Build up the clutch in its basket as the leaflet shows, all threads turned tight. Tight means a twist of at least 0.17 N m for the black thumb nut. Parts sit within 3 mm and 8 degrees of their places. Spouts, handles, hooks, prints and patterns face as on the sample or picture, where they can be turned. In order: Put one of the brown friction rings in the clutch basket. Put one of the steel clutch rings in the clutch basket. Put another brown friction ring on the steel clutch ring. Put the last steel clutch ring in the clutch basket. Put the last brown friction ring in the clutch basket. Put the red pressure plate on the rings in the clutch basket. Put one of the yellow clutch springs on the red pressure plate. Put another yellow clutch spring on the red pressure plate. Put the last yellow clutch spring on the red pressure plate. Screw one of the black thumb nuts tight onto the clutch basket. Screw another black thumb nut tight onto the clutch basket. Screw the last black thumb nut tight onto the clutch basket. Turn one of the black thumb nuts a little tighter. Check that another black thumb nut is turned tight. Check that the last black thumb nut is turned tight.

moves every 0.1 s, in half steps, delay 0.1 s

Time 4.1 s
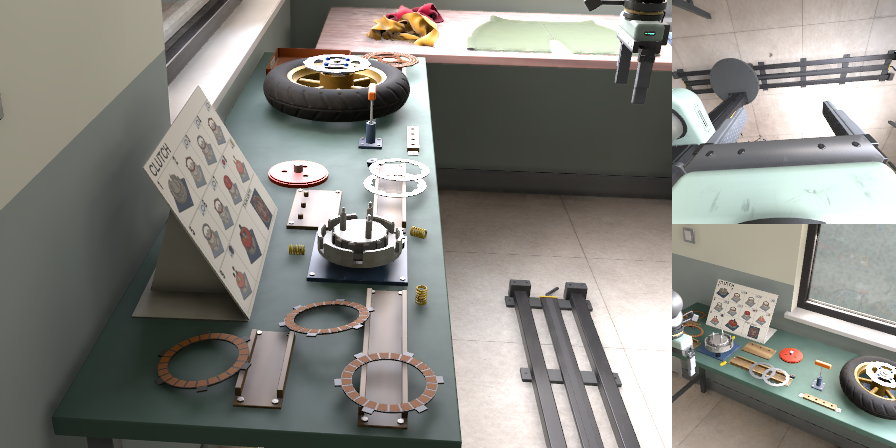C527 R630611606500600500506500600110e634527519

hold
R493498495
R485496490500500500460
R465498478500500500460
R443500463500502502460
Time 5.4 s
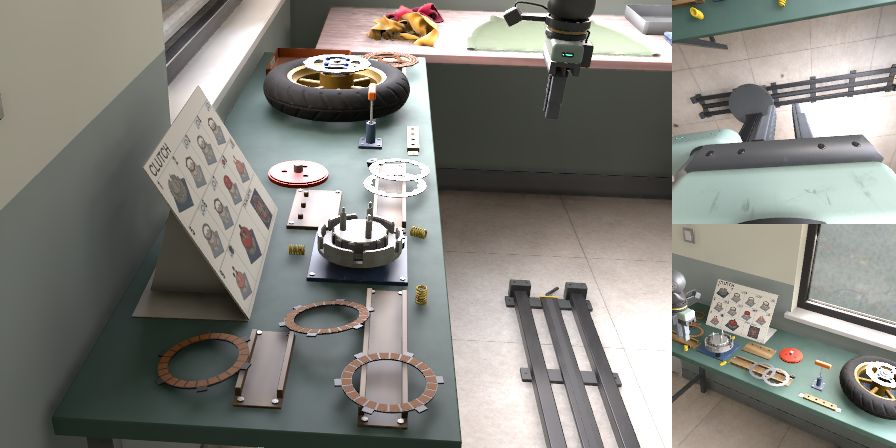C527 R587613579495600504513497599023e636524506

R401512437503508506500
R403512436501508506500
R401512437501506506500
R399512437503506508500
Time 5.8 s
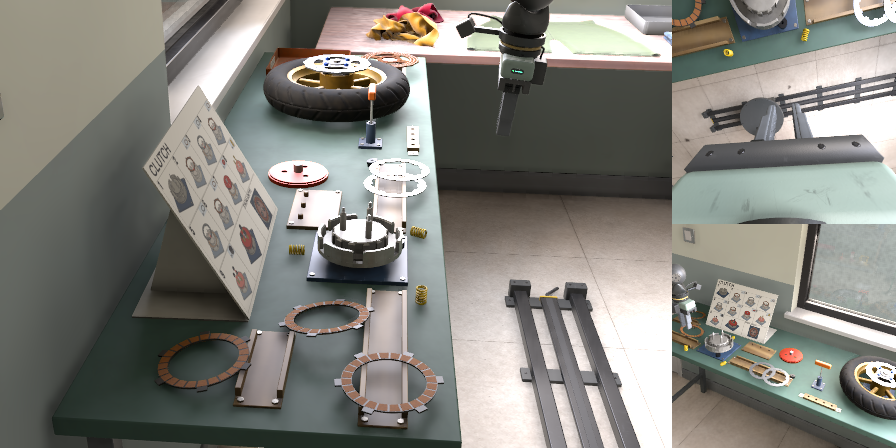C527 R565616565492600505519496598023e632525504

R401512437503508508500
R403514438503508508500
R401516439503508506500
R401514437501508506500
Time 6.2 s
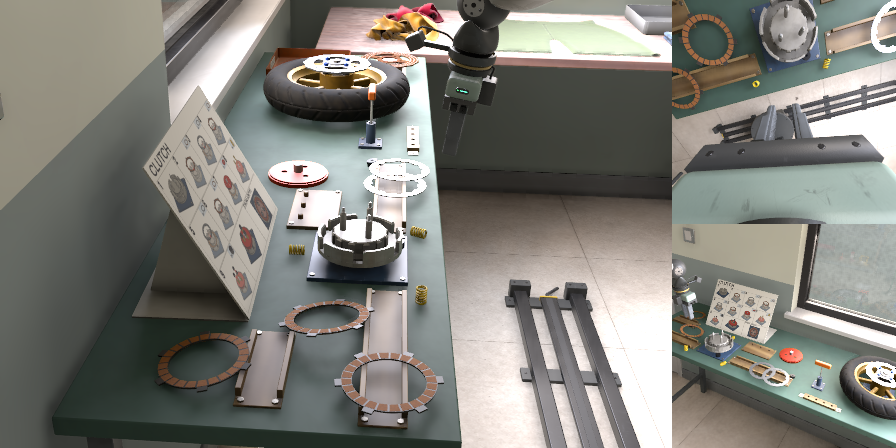C527 R542619551487599509525495597023e623527502

R401514437501506508500
R401516439503506508500
R401518439503506508500
R401518437501506506500
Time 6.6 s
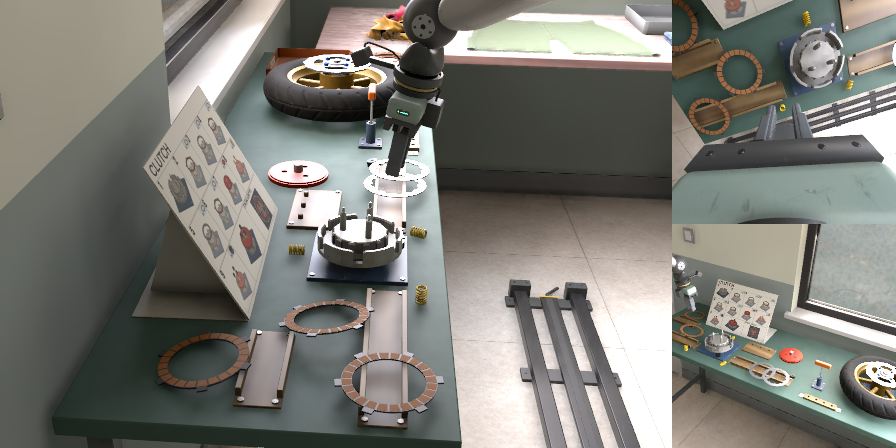C527 R520622537483598511530494595023e609532499

R401518439501506506500
R401520439503506506500
R401522439503506506500
R401522441501506506500
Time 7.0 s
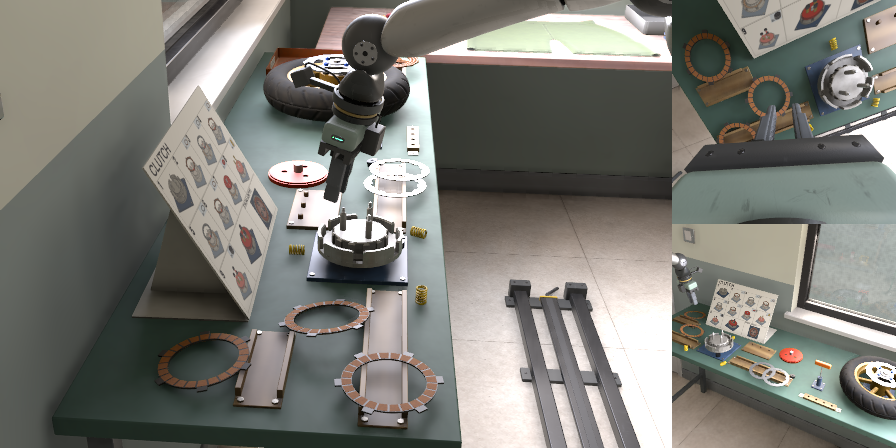C527 R497626523480597513535494593023e594541494

R402526442501504506500
R402528442501504506500
R408532448
R424534458501502504500
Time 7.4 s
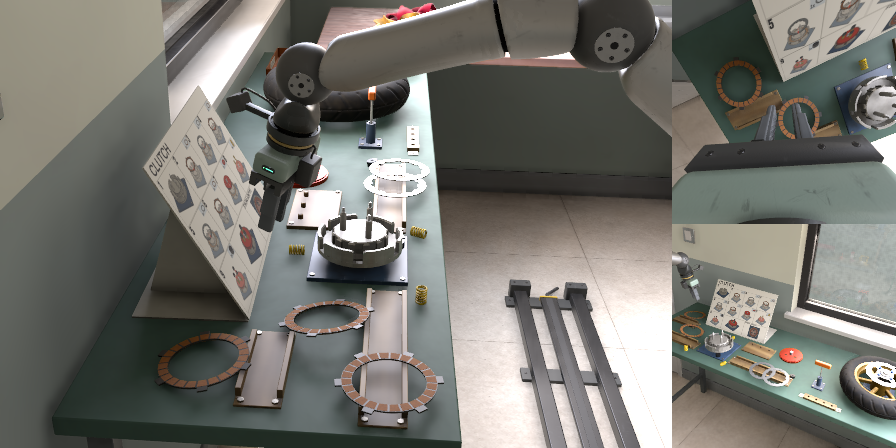C527 R475632510478596515539495592023e578556489

R446530473
R468524486
R484516498
hold
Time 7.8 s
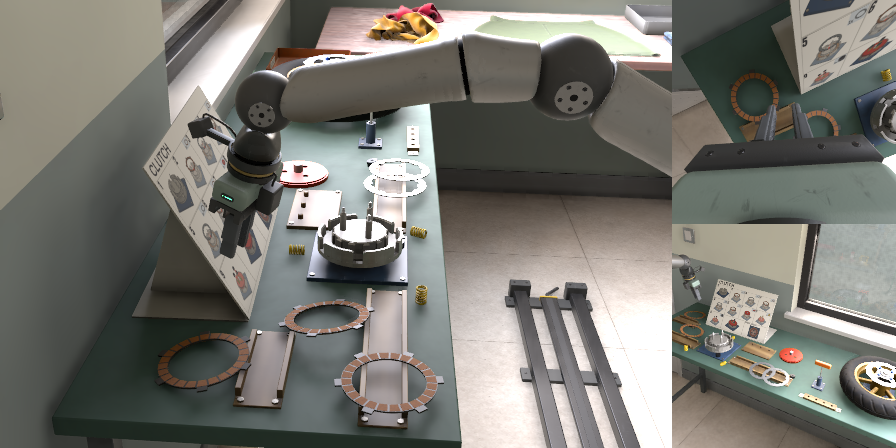C527 R465639505477596515540495592023e568570487

hold
hold
hold
R503508496
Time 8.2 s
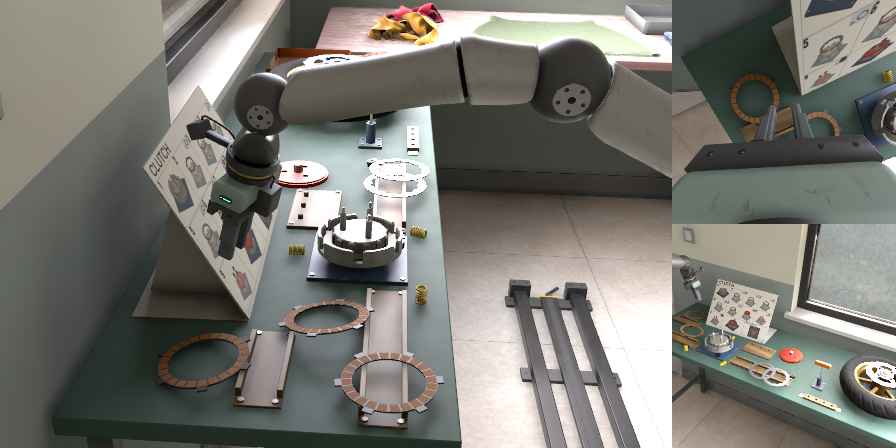C527 R464639505476596515540495592023e567571487

R505520489
R504546483
R504570481
R502584486
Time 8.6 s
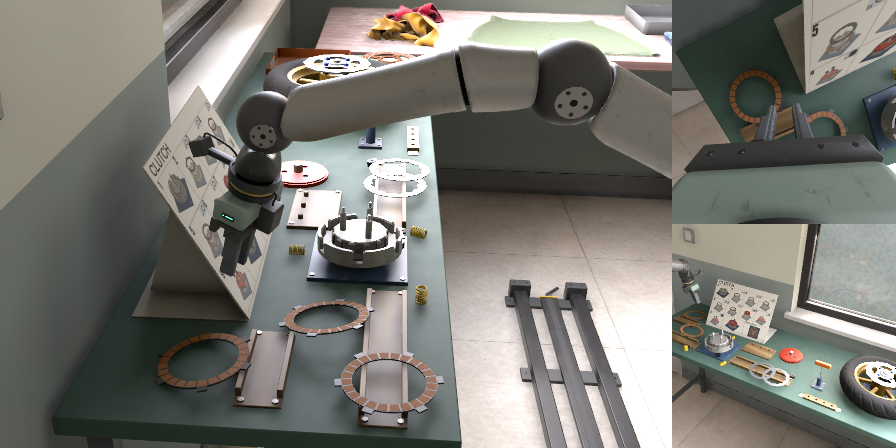C527 R465647502476596515540495592023e567571486

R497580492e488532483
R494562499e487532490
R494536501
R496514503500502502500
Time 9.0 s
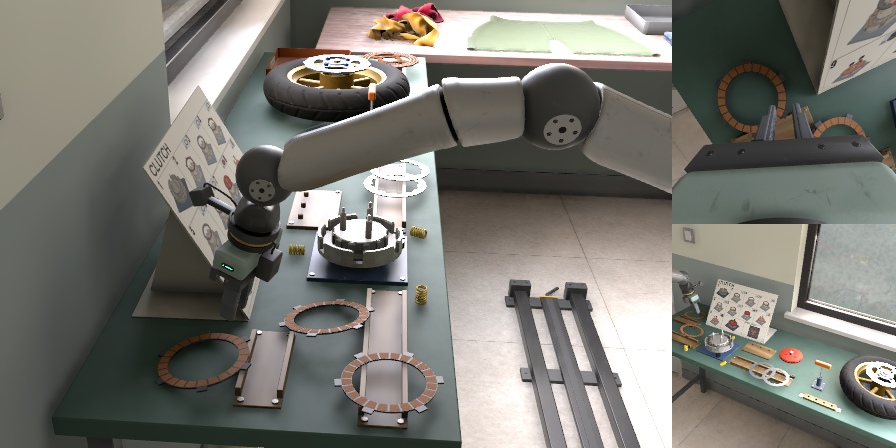C527 R464662501476596515540495592023e564578483

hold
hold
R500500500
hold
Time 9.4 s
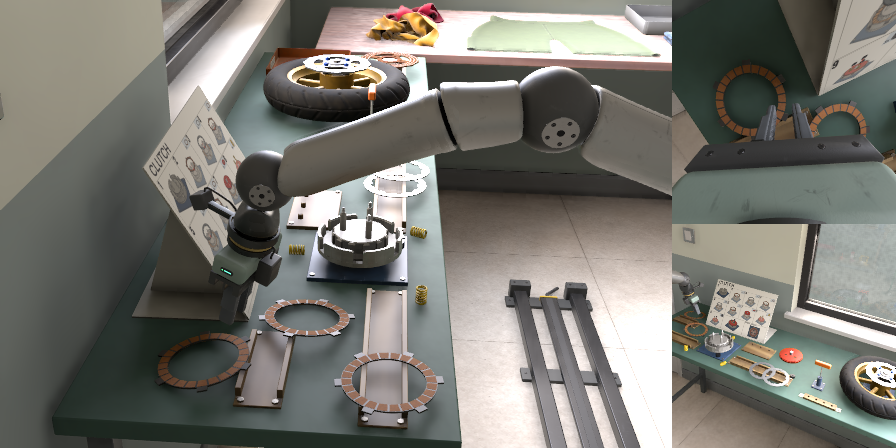C527 R464663501476596516540495591023e564579483

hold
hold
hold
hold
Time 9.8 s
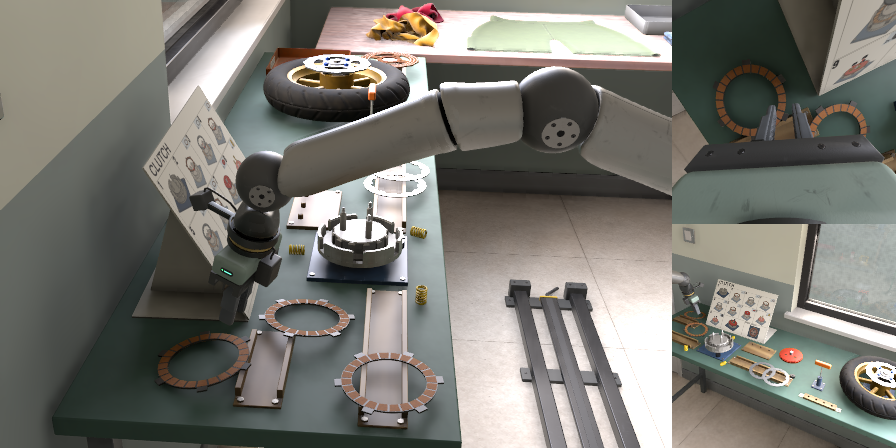C527 R464663501476596516540495591023e564579483

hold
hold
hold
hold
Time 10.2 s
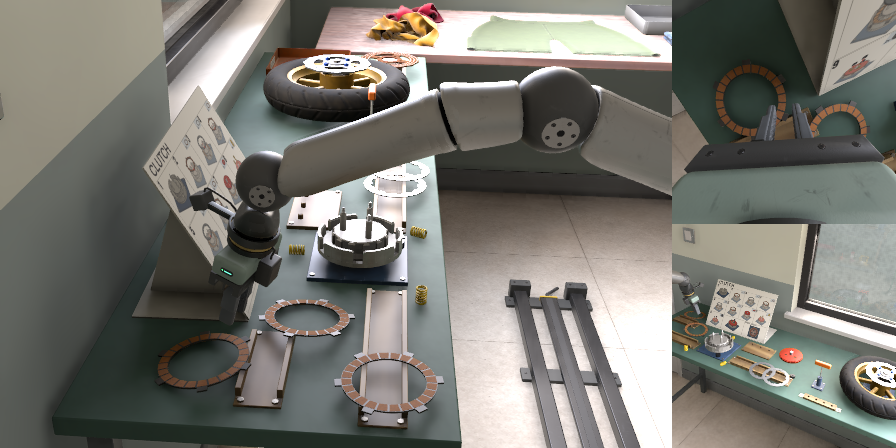C527 R464663501476596516540495591023e564579483

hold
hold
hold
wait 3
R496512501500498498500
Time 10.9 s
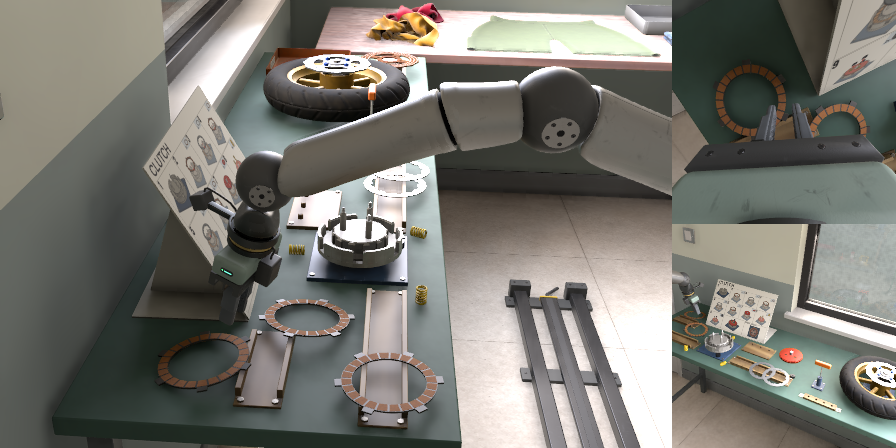C527 R464663501476596516540495591023e564579483

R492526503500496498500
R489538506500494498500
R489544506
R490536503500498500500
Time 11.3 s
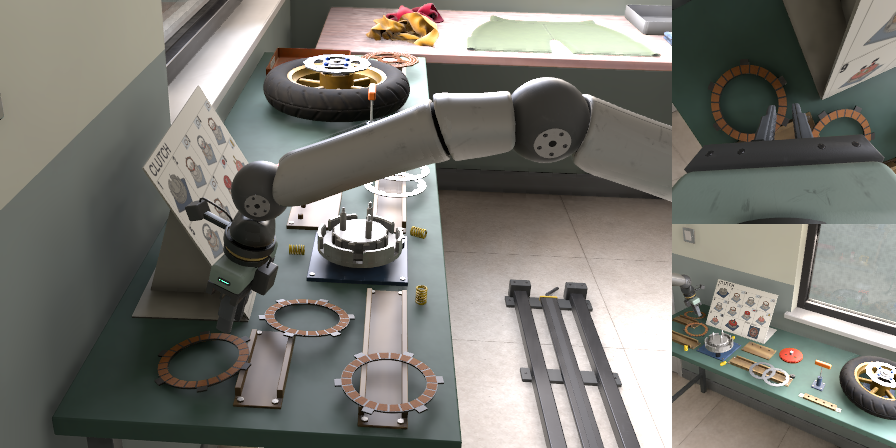C527 R463668502477596515538495593023e562583484

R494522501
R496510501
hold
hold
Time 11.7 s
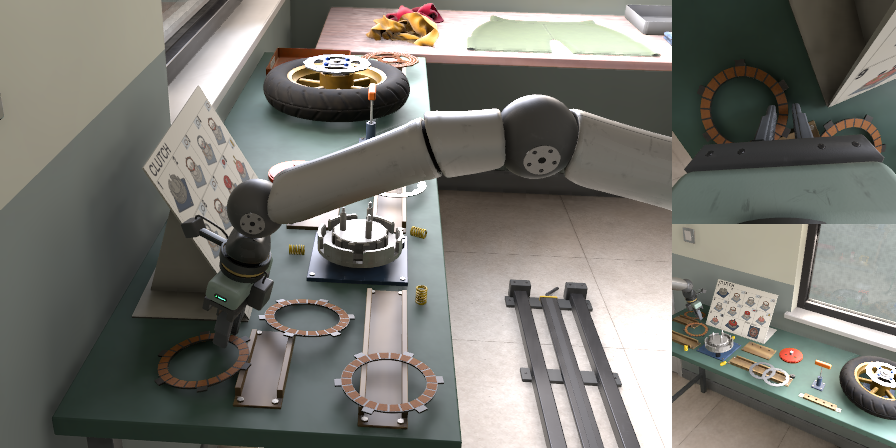C527 R461674502477596515537495593023e560588485

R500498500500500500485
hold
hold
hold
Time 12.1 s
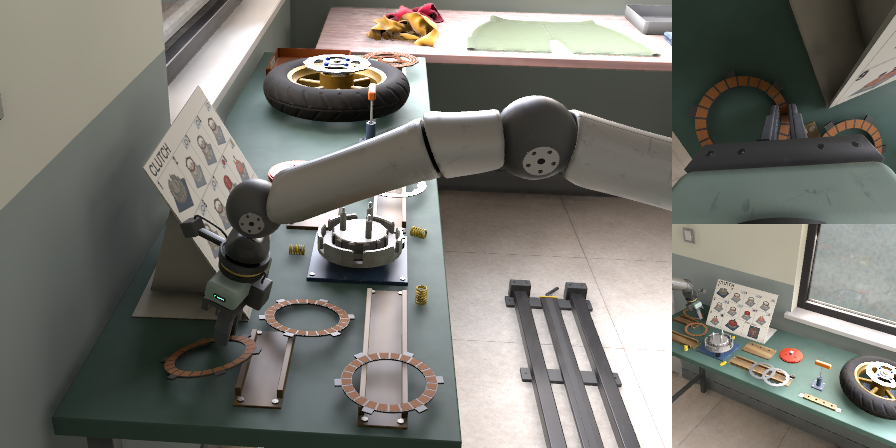C527 R461673502476596515537495593012e560588485

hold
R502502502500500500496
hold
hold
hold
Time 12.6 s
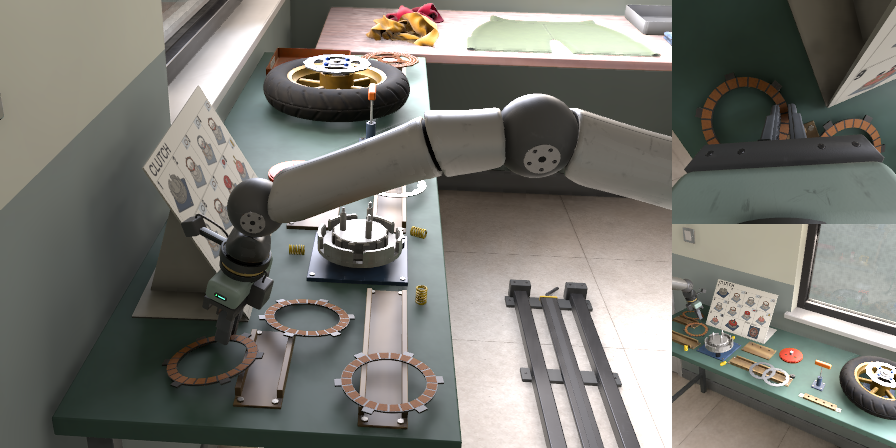C527 R461673503476596515537495593011e560588485

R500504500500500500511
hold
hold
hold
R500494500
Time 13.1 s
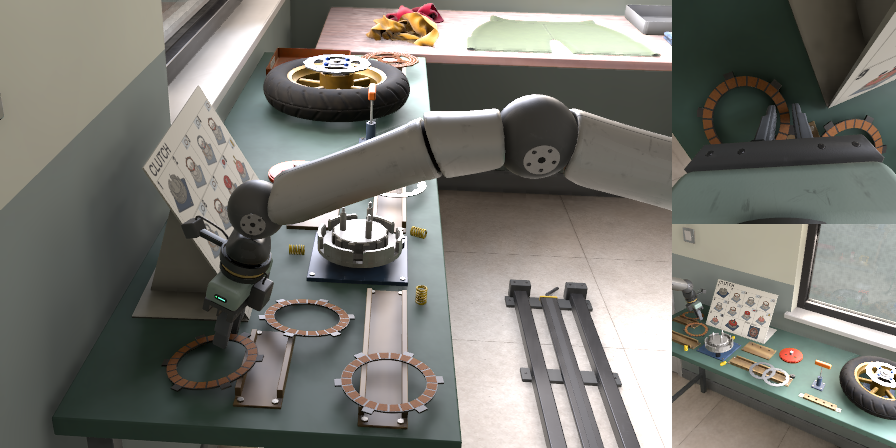C527 R461674502476596515537495593022e560588485

R500484498
R504472497
R509460495
R509458495
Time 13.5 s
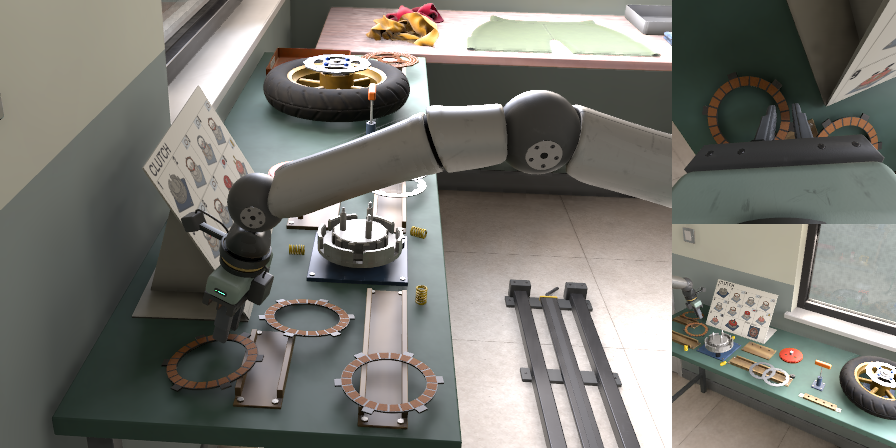C527 R461670502476596515537495593022e561586485

R507468495
R506484497
hold
R500498500
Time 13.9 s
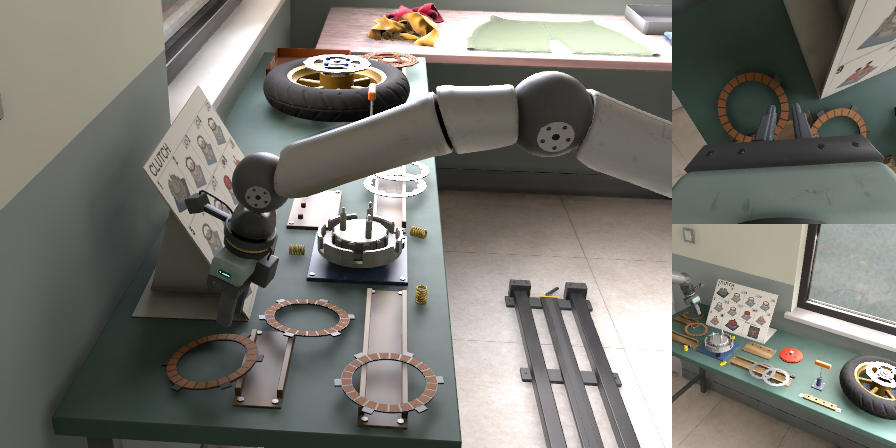C527 R463664501476596515537495593022e563580484

hold
hold
hold
R499496490500498500500
R497494476500494498500
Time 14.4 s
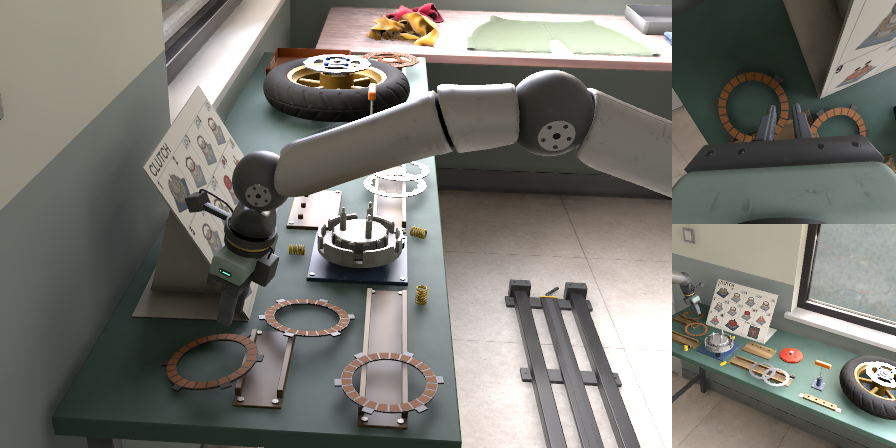C527 R463663501476596515537495593022e563580484

R494496454500488498500
R492504437498482498500
R491512418496474499500
R488518413494470499500
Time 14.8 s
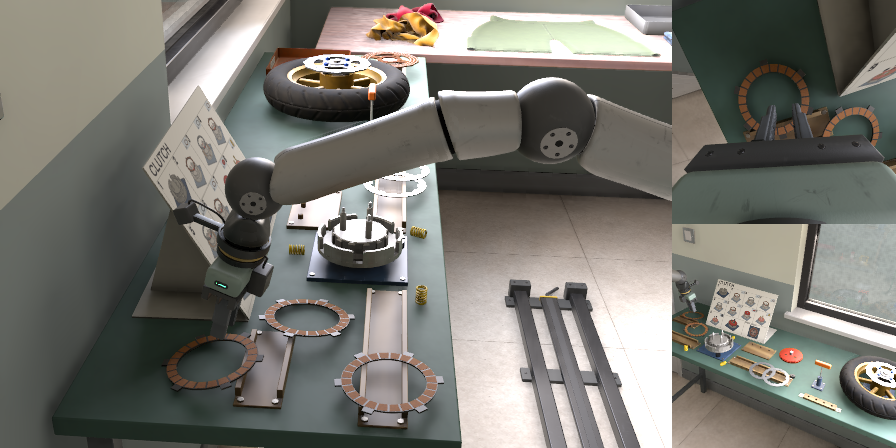C527 R462663489476596511526496597022e563582481

R488520425496476501500
R489526447498484500500
R490532471
R489536493
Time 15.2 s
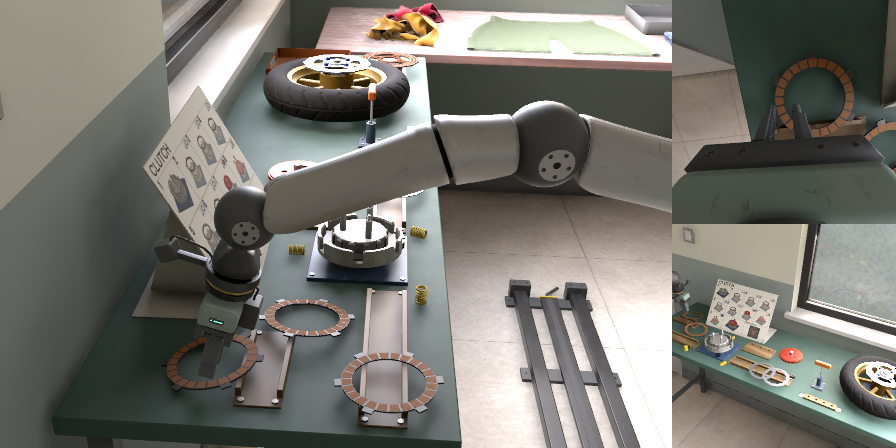C527 R459668475475597504510498600022e561587478

R492530501
R496520501
R498508500
hold
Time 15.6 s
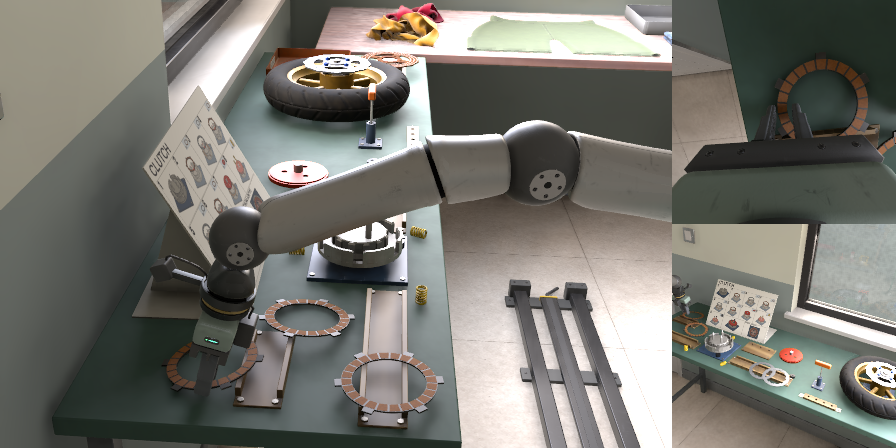C527 R458674475475597504510498600022e559593478

hold
R500500500500500500485
hold
hold
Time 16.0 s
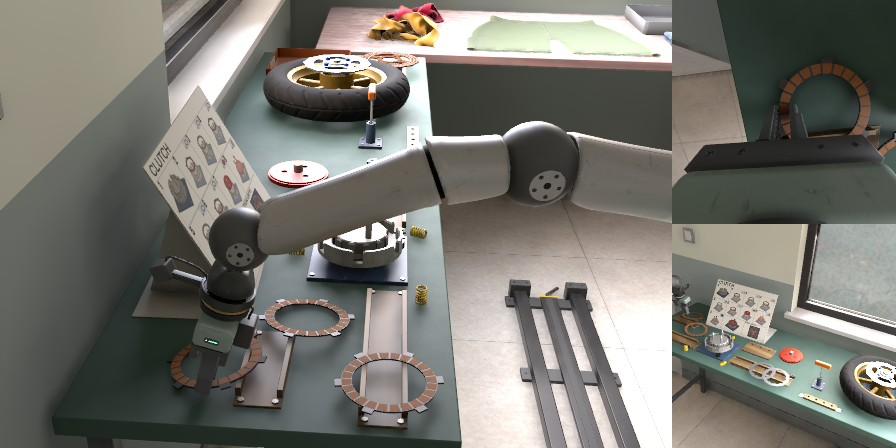C527 R457674475475597504510498599012e559594478

hold
hold
R500500500500498500496
hold
R500500500500500500500
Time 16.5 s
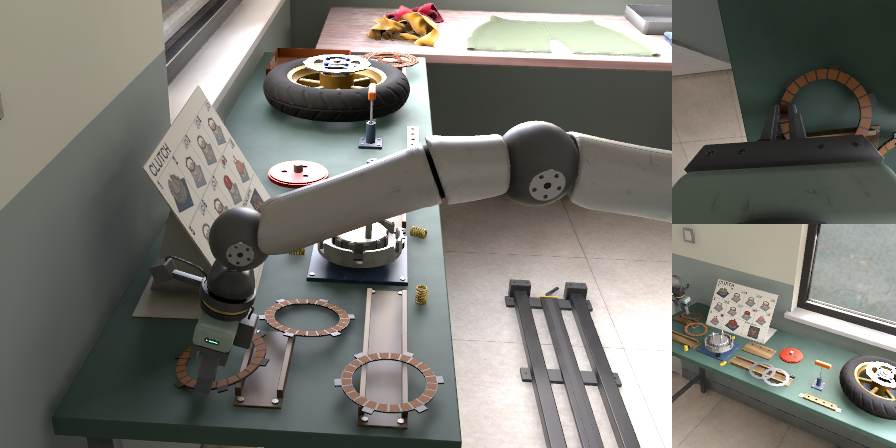C527 R457674475475597504509498600011e559594478

hold
hold
hold
R500500500500500500511
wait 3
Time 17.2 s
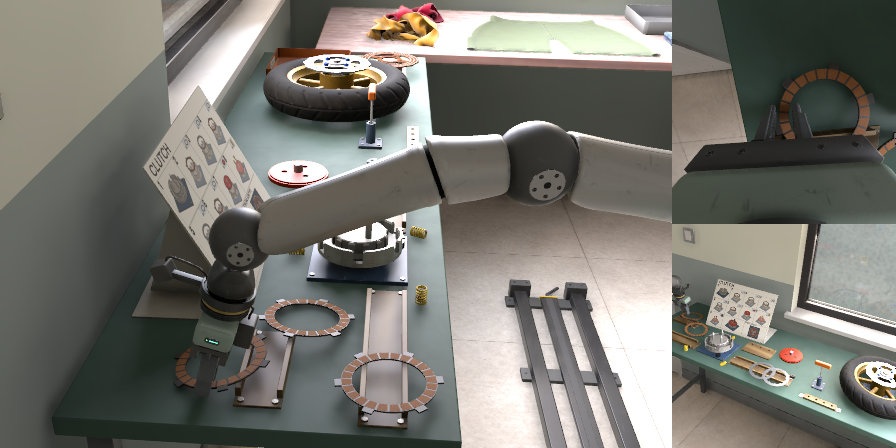C527 R457674475475597504509498600022e559594478

R500496500
R502486500
R504472499
R508456499
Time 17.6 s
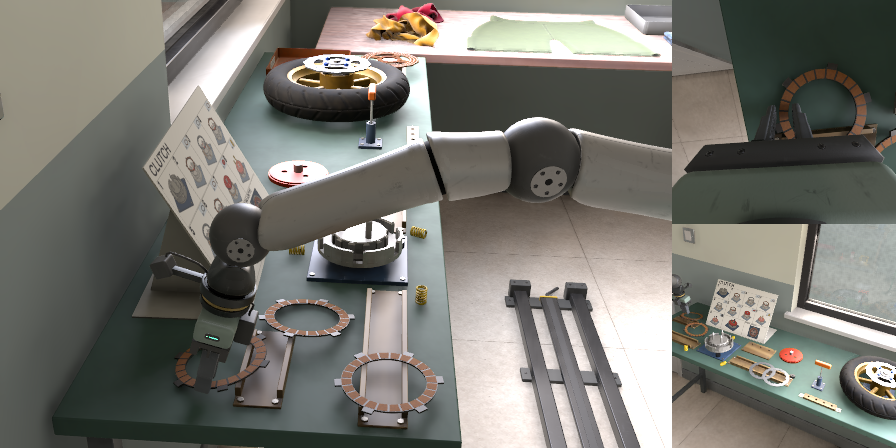C527 R458672475475597504509498600022e560593478

R510456499
R510468499
R504482499
hold
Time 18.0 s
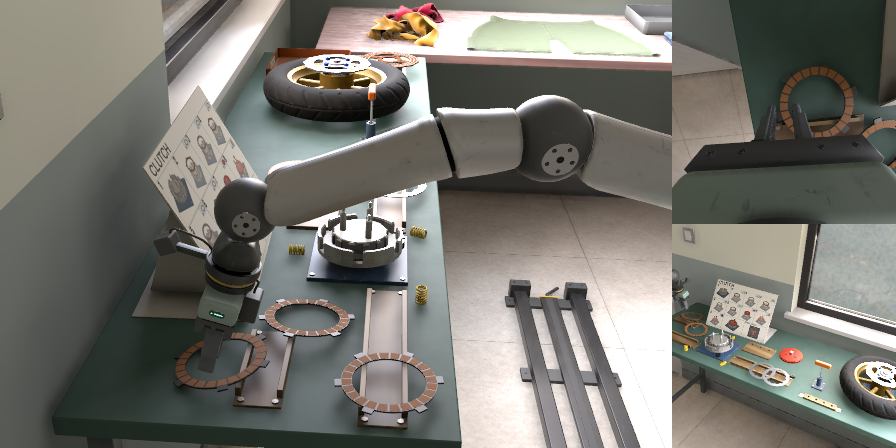C527 R460664474475597504509498600022e562586478

R500498500
hold
hold
hold
R506498499497494496510
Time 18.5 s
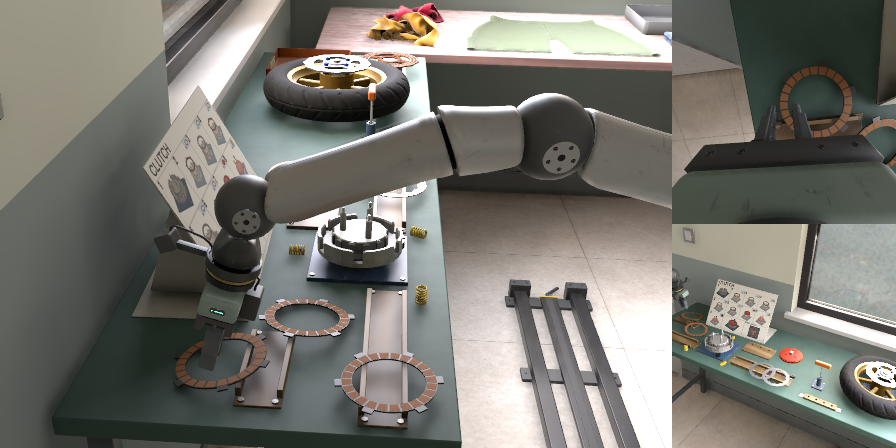C527 R460663474475597504509498600022e562585478

R514500498497486492500
R520514497494474489500
R522532495492464483500
R512544498492472487500
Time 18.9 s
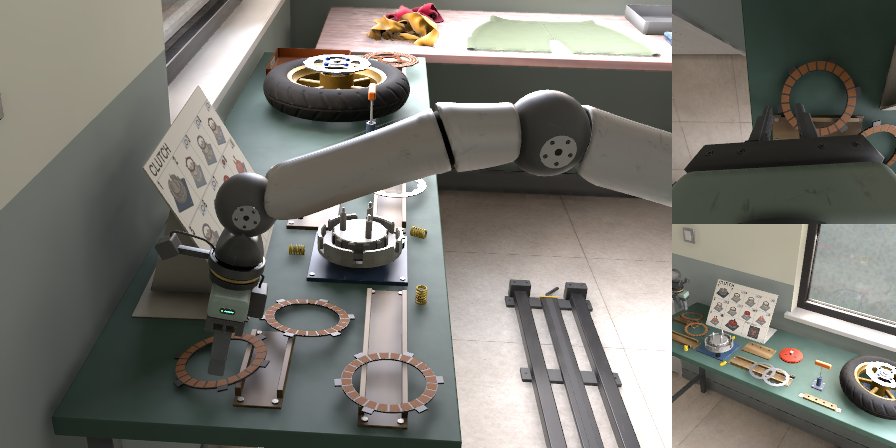C527 R463665474482598498494501600032e562585480

R502546498497486494500
R497534496500496498500
R496522499500500500482
R498510500
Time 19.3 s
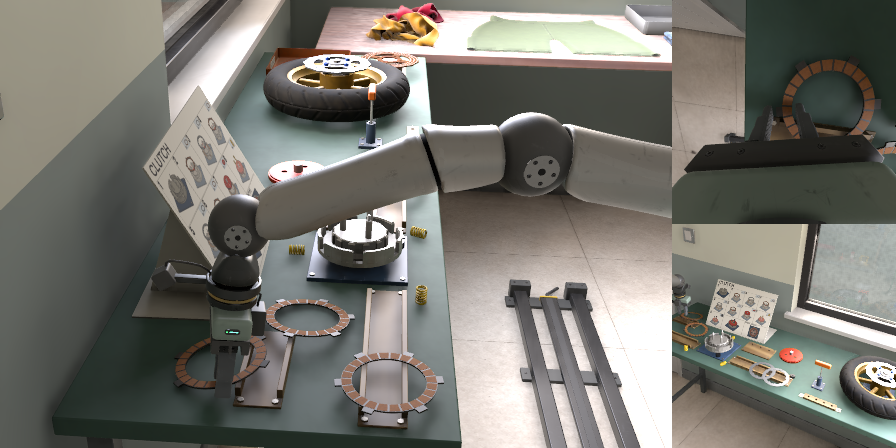C527 R463674473487599494484504599032e559593483

hold
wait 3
R500492500
R500480500
R500454500
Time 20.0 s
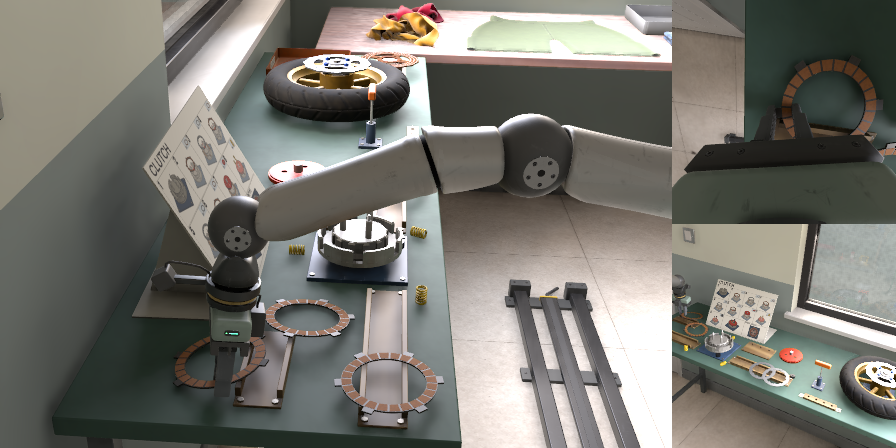C527 R463673473487599494484504599023e559593483

R500432502
R505414507
R511410519498502500500
R526420547496504503500
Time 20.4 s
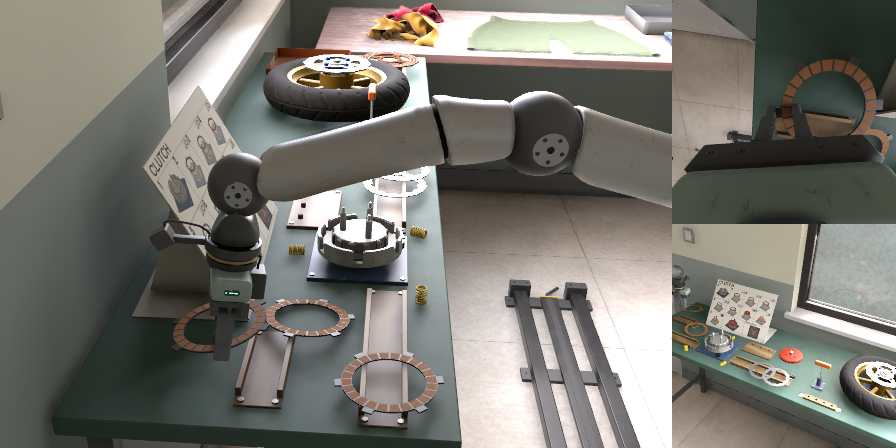C527 R464657474486599494485504599023e561586484

R545438577496506503500
R555454596497508504500
R558468601495510507500
R560476603495510507500
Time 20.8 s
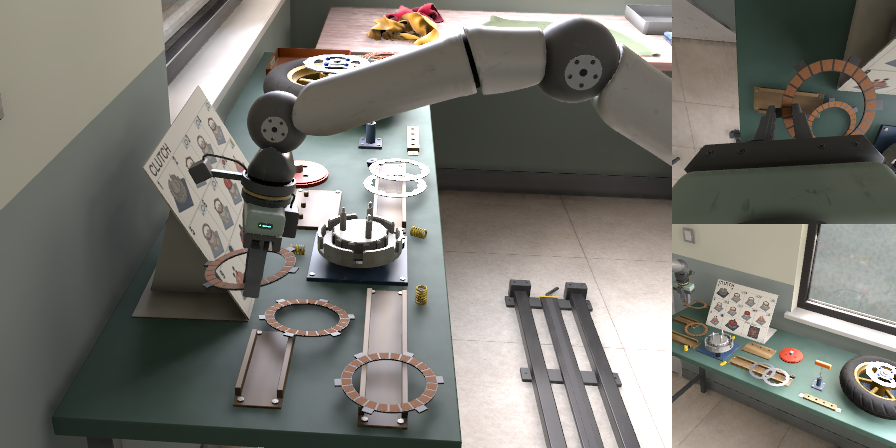C527 R474645492482598491490507599023e570566492

R560480603495510507500
R560486603493512507500
R561490607493512507500
R559494607493510507500e545466549
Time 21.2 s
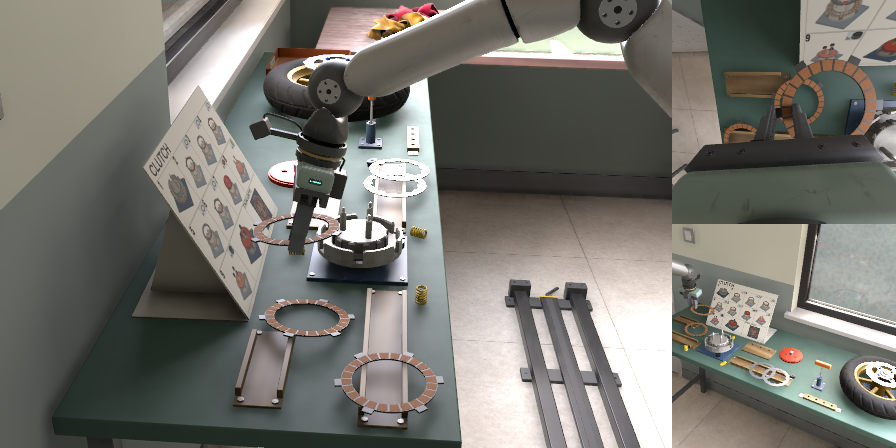C527 R488640515475596488498512599023e583551503

R558496605493510505500e541474547
R560498605493510505500e539480549
R558502603495508505500
R551508592497506504500
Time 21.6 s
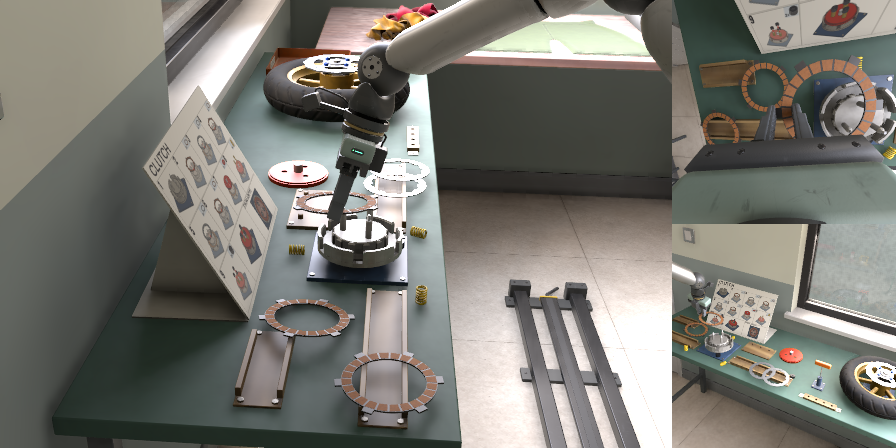C527 R502640539470594485505517598023e593545515

R543510577496504503500
R529510555
R514512532500502500500
R504508512
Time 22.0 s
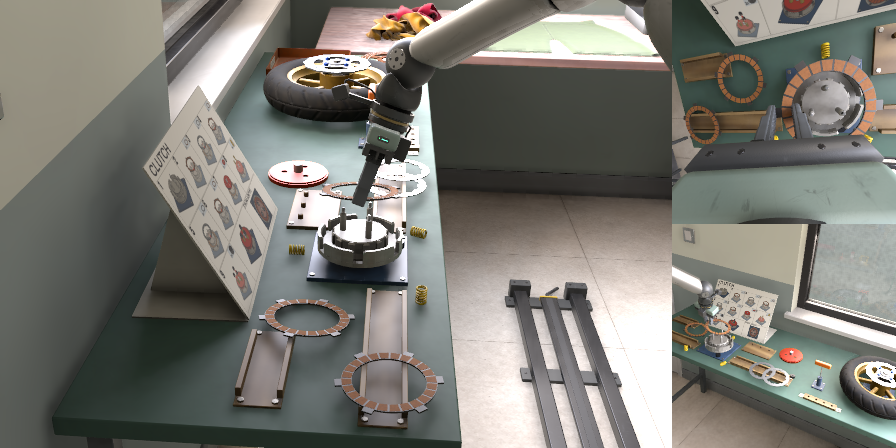C527 R510642554468593483507520598023e598544523

R503502504
hold
hold
hold
R498510498
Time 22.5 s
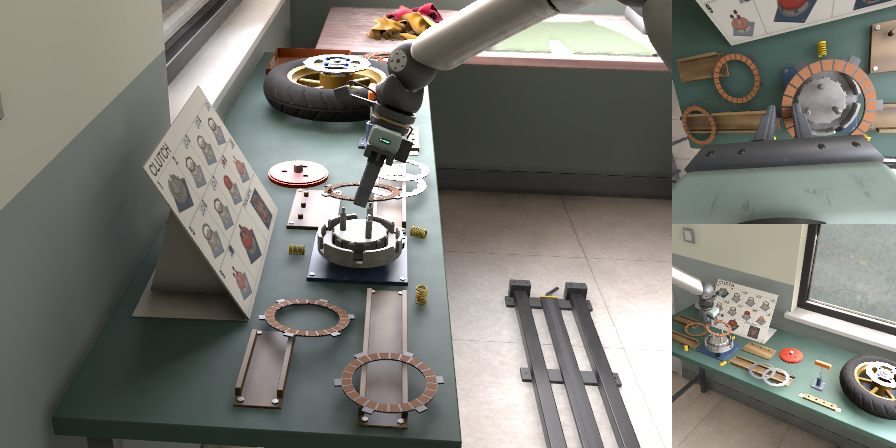C527 R510643555467593484507519598023e598544524

R497522496
R497540496
R500550498
R500550500500500502500
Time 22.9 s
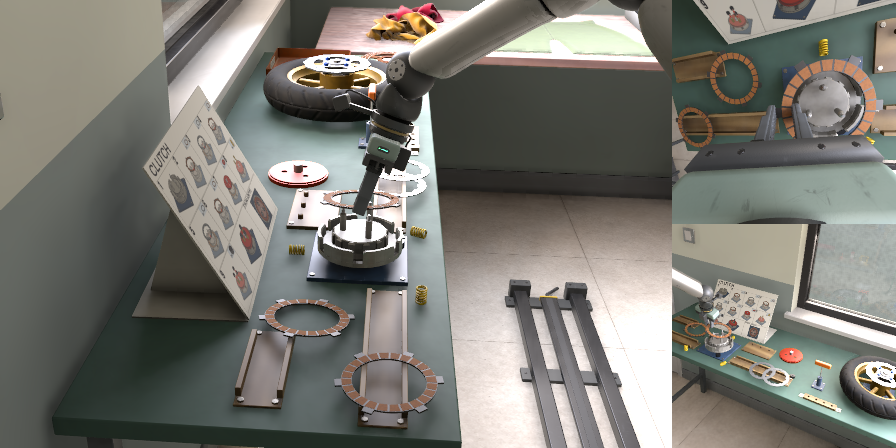C527 R510648554467593484507519598023e596546525

R500540500
R502530500500500500500
R500522500
R500518500
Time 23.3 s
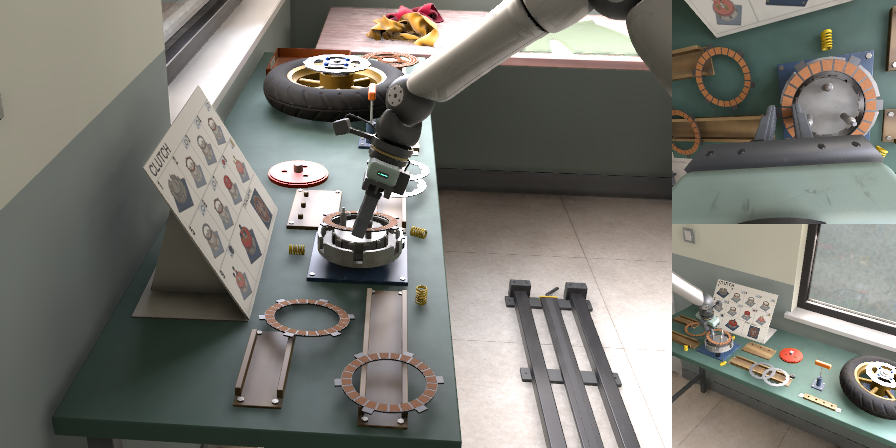C527 R510657554467593484507520598023e593549528

R500516500500500500510
R500508502500500500505
R501508506
hold
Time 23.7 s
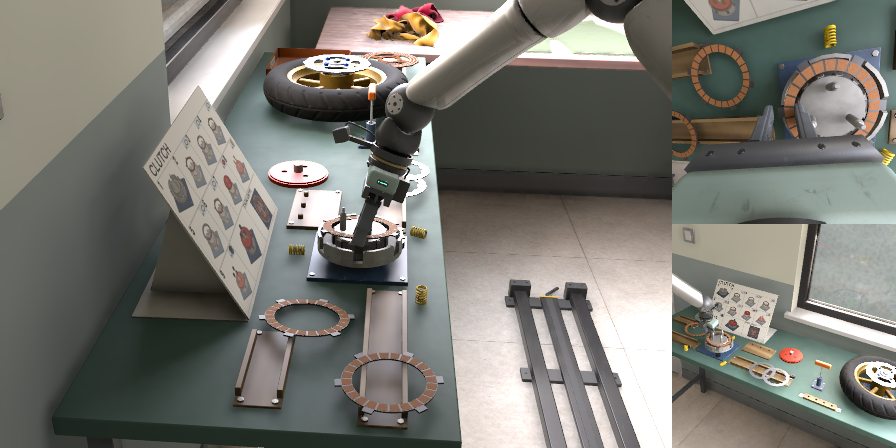C527 R510659553467593485507519598026e592550528

hold
hold
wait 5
R501506504501500492500
R500506502506500483500
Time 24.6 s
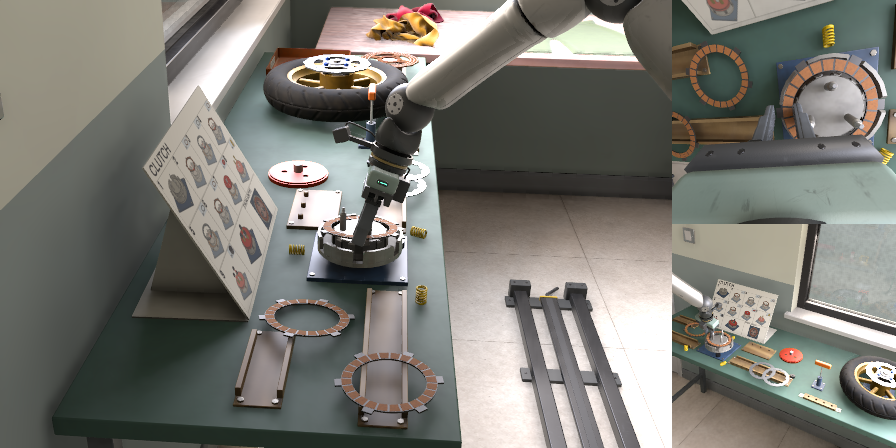C527 R510659553468593485508518598027e592550528

R500506502511498478500
R498504502513498476500
R498502500513500478500
R500500500512500480503
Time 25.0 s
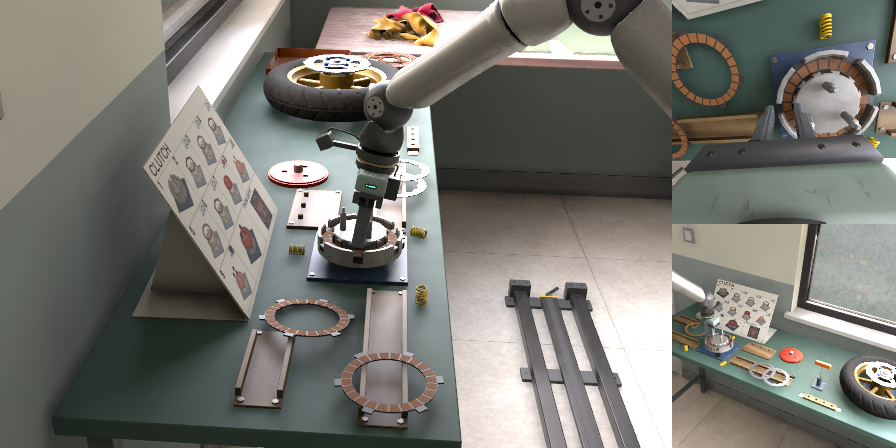C527 R510660554484598493510509599028e586553521

hold
hold
hold
hold
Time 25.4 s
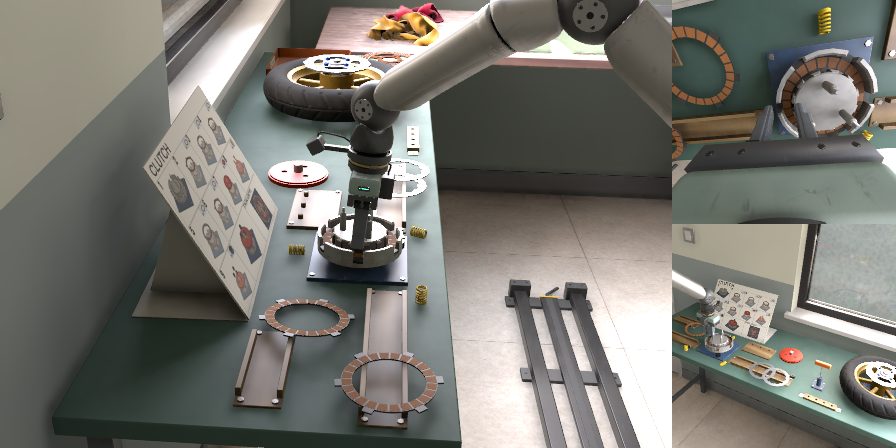C527 R510660554491600497510504599031e583555518

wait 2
R500488500
R500470500
R500446500
R500432498
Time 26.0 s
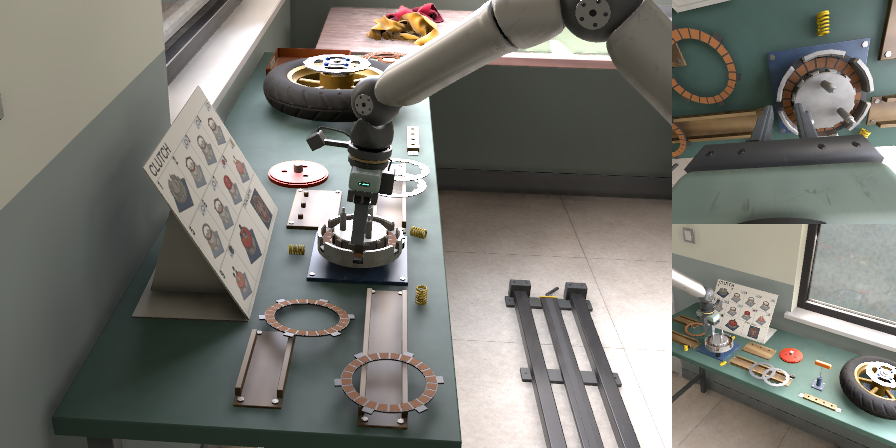C527 R510657554490599497510504599031e584554517

R500440498
R500462500
R498484500
R500496500
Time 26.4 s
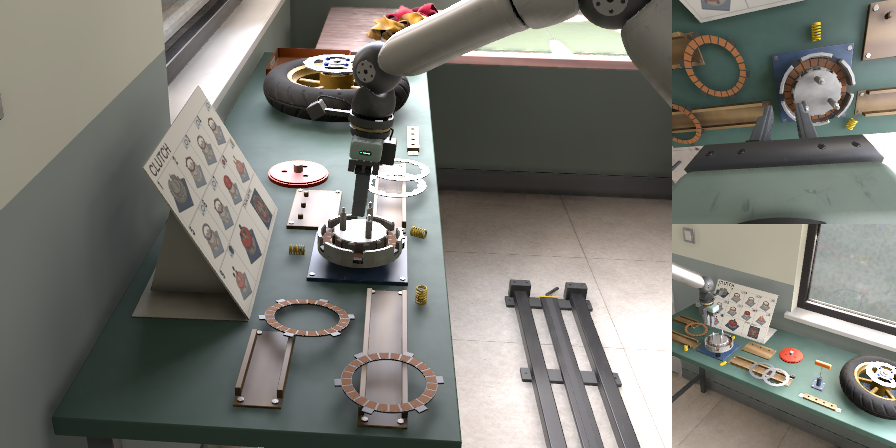C527 R510645554491599497510504599031e588549515

hold
hold
B500498500
B500491500
B500480500
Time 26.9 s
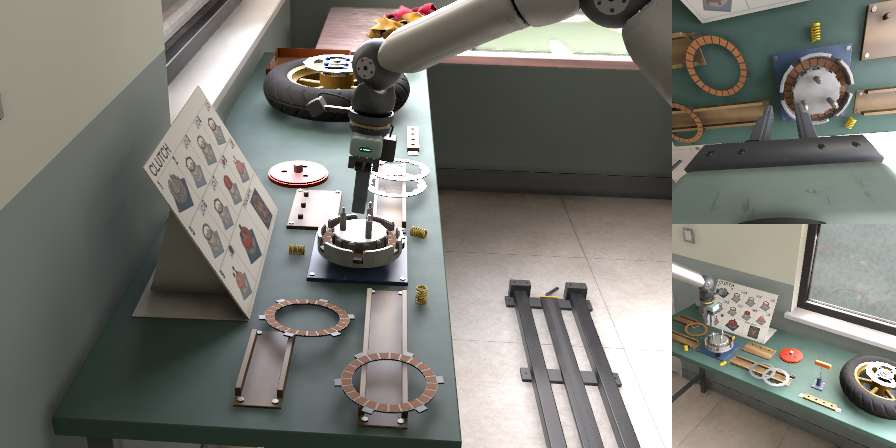C527 R510644554491600497510504599031e588549516

B500469500
B500460500
B499453500
B499447500
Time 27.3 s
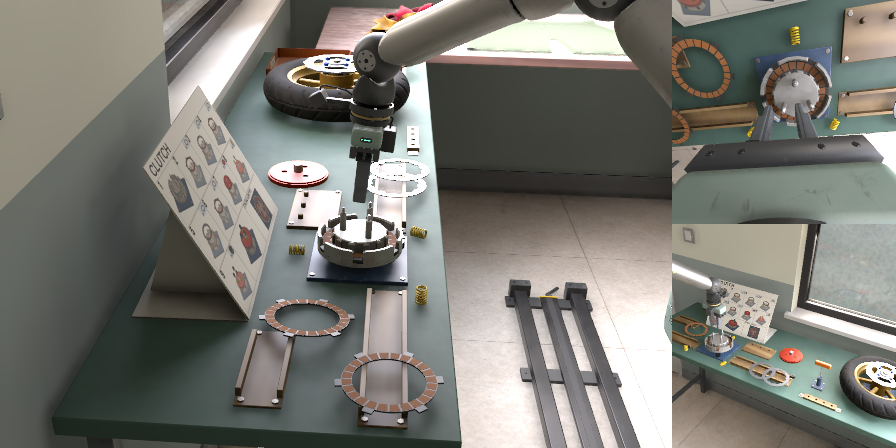C527 R511644566491600497510504599031e589549528

B500441500
B500437500
B500435500
B499434500
